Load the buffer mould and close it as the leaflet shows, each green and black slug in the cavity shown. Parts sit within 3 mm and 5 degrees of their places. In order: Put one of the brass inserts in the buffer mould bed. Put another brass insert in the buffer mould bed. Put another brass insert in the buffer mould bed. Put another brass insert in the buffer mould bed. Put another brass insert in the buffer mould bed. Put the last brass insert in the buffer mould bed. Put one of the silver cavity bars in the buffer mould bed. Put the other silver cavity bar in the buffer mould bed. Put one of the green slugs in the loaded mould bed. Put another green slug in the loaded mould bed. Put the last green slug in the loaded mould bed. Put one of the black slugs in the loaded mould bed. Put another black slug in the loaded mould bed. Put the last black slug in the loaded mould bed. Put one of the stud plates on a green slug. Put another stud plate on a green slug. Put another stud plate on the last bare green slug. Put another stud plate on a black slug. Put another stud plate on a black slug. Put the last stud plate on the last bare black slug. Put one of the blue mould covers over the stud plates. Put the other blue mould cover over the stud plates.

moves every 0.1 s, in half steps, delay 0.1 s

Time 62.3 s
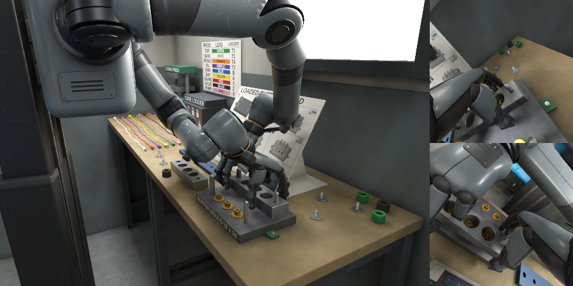C518 R517588446501600501412501453071t517503624i527590625m506590625r487540565e528486395 L531589417501600500412501452071t517497624i528410625m506409625r487460565e468549485

R506432507500512500500 L490434498500512500500r500500502e516488513
R512430512500524500500 L483432495500524500500
R518440514499532502500 L476440495500532500500
R520456515499536502500 L473452497500536500500
R522468514499538502500 L471466497500536500500
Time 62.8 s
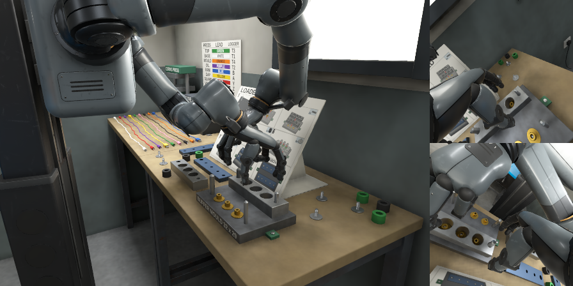C518 R521572448501600501403501474071t517503624i527590625m506590625r487540566e529477388 L526573416501600500404501473071t517497624i527410625m506410625r487460567e470547492

R523474512500538500500 L470474499500536500500
R524478510500536500500 L470478500502538501500
R522482509500536500500 L469482502502538501500e501488544
R521486507500536500500 L470484505500536500500e501486546
R522488505500538500500 L471486507500536500500
